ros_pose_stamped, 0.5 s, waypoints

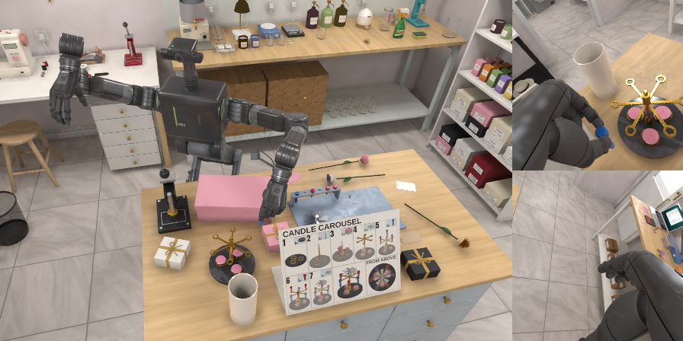R 481 -248 454, 0 0 -100, 100 0 0, 96, tips 15 -12 123, 21 106 124, 4 106 125, -13 107 122, -28 104 102. L 596 439 222, 3 -28 -96, -100 -10 0, 3, tips 15 -36 124, 15 -62 125, 7 -45 63, -10 -43 56, -22 -41 51. Base. Camera 1431 575 1186, -73 -14 -67, -21 98 2
right_pose: {position: {x: 0.4813, y: -0.2477, z: 0.4540}, orientation: {x: 0.707, y: 0.707, z: 0.000, w: 0.001}}
right_gripper: {position: 0.0960}
right_thumb: {thumb_x: 0.0149, thumb_y: -0.0120, thumb_z: 0.1231}
right_index: {index_x: 0.0211, index_y: 0.1056, index_z: 0.1242}
right_middle: {middle_x: 0.0039, middle_y: 0.1063, middle_z: 0.1253}
right_ring: {ring_x: -0.0125, ring_y: 0.1067, ring_z: 0.1216}
right_little: {little_x: -0.0282, little_y: 0.1043, little_z: 0.1022}
left_pose: {position: {x: 0.5961, y: 0.4391, z: 0.2220}, orientation: {x: 0.733, y: -0.665, z: 0.106, w: 0.093}}
left_gripper: {position: 0.0028}
left_thumb: {thumb_x: 0.0153, thumb_y: -0.0359, thumb_z: 0.1241}
left_index: {index_x: 0.0153, index_y: -0.0622, index_z: 0.1253}
left_middle: {middle_x: 0.0069, middle_y: -0.0452, middle_z: 0.0627}
left_ring: {ring_x: -0.0100, ring_y: -0.0434, ring_z: 0.0558}
left_little: {little_x: -0.0217, little_y: -0.0414, little_z: 0.0509}
base: {forward: 0.0000, left: 0.0000, turn_left: 0.000}

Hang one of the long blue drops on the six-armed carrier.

right_pose: {position: {x: 0.4813, y: -0.2481, z: 0.4538}, orientation: {x: 0.707, y: 0.707, z: 0.001, w: 0.000}}
left_pose: {position: {x: 0.6272, y: 0.4033, z: 0.1975}, orientation: {x: 0.783, y: -0.604, z: 0.118, w: 0.090}}
left_gripper: {position: 0.0000}
left_thumb: {thumb_x: 0.0161, thumb_y: -0.0482, thumb_z: 0.1199}
left_index: {index_x: 0.0173, index_y: -0.0489, index_z: 0.1212}
left_middle: {middle_x: 0.0069, middle_y: -0.0447, middle_z: 0.0634}
left_ring: {ring_x: -0.0104, ring_y: -0.0429, ring_z: 0.0559}
left_little: {little_x: -0.0210, little_y: -0.0405, little_z: 0.0516}
